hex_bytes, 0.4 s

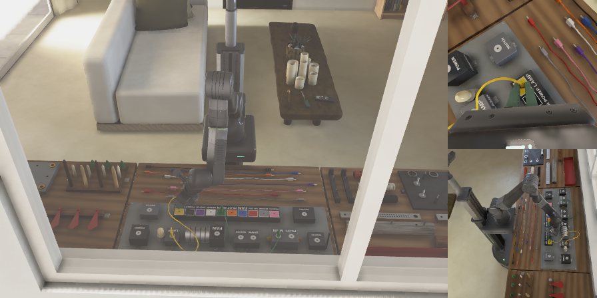R -180 1342 1299, -40 88 25, 52 0 85, 11. Base. Camera 1422, 0 63 78, 100 0 0

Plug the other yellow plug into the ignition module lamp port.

7958038D2800800800FFF800800800
